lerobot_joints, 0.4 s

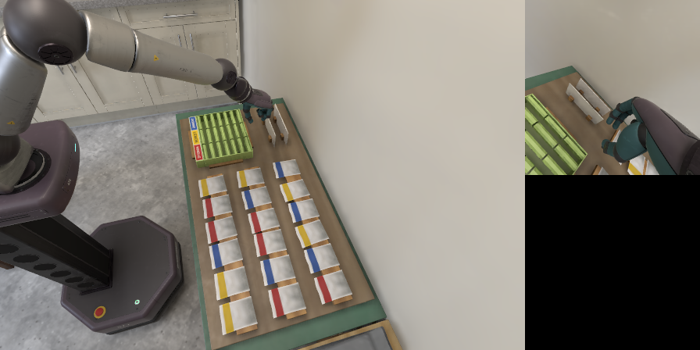R joints 9 49 27 81 -41 21 23, 695 116 189, -1 0 -100, 97 24 -1, 27, tips 15 26 124, 24 68 125, 6 67 125, -10 40 66, -21 39 60. Torso joints 709. Base. Camera 519 -515 808, 18 54 -82, 96 -26 3
{"j1.pos": 9.2, "j2.pos": 49.1, "j3.pos": 27.1, "j4.pos": 80.6, "j5.pos": -40.7, "j6.pos": 20.5, "j7.pos": 23.3, "grip.pos": 28, "thumb_x.pos": 15.1, "thumb_y.pos": 25.8, "thumb_z.pos": 124.3, "index_x.pos": 23.8, "index_y.pos": 67.8, "index_z.pos": 124.9, "middle_x.pos": 5.9, "middle_y.pos": 67.2, "middle_z.pos": 125.4, "ring_x.pos": -9.6, "ring_y.pos": 40.3, "ring_z.pos": 65.9, "little_x.pos": -20.7, "little_y.pos": 38.8, "little_z.pos": 59.6, "t1.pos": 709.3, "forward.pos": 0.0, "left.pos": 0.0, "turn_left.pos": 0.0}

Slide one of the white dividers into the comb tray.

{"j1.pos": -7.3, "j2.pos": 63.3, "j3.pos": 17.1, "j4.pos": 58.8, "j5.pos": -41.2, "j6.pos": 26.0, "j7.pos": 35.1, "grip.pos": 27, "thumb_x.pos": 15.1, "thumb_y.pos": 25.9, "thumb_z.pos": 124.4, "index_x.pos": 23.8, "index_y.pos": 68.0, "index_z.pos": 124.7, "middle_x.pos": 5.9, "middle_y.pos": 66.9, "middle_z.pos": 124.9, "ring_x.pos": -9.6, "ring_y.pos": 40.4, "ring_z.pos": 66.4, "little_x.pos": -20.9, "little_y.pos": 38.6, "little_z.pos": 59.9, "t1.pos": 709.3, "forward.pos": -0.2, "left.pos": -0.1, "turn_left.pos": 0.0}
